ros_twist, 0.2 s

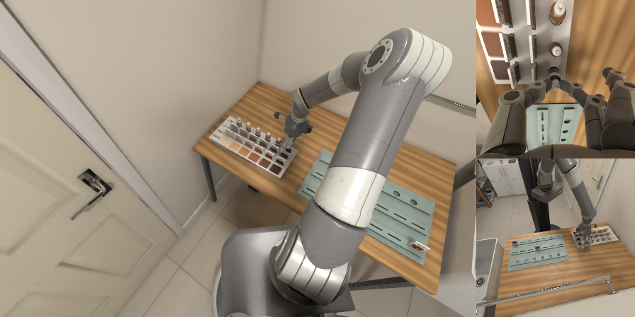R 598 -150 100, 6 -5 -100, 77 -63 8, 10, tips 0 -18 175, 30 95 176, 0 15 177, -30 95 176. Base. Camera 10 151 894, 55 -5 -84, -9 -100 0

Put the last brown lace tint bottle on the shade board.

twist: {linear: {x: 0.001, y: 0.001, z: -0.024}, angular: {x: 0.00, y: 0.00, z: 0.00}}
gripper: {position: 0.000}
thumb: {thumb_x: 0.000, thumb_y: 0.000, thumb_z: 0.000}
index: {index_x: 0.000, index_y: 0.000, index_z: 0.000}
middle: {middle_x: 0.000, middle_y: 0.000, middle_z: 0.000}
ring: {ring_x: 0.000, ring_y: 0.000, ring_z: 0.000}
cmd_vel: {linear: {x: 0.000, y: 0.000}, angular: {z: 0.00}}
